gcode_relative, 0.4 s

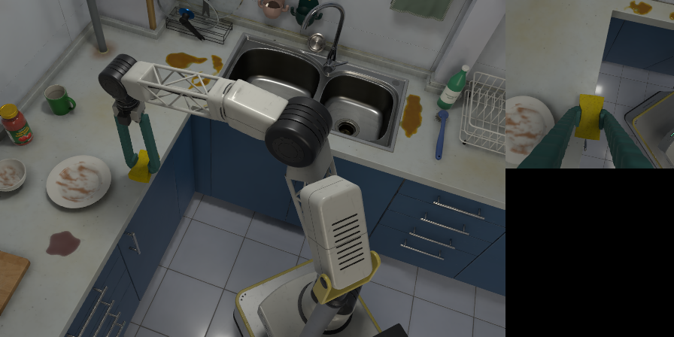R 668 455 931, 1 -2 -100, -64 -77 1, 47. Camera -282 599 2258, 48 -30 -82, -43 -90 7

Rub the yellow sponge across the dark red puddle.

G91 G1 X-26.5 Y90.8 Z0.8 A0.2 B0.0 C-3.8 S44.4
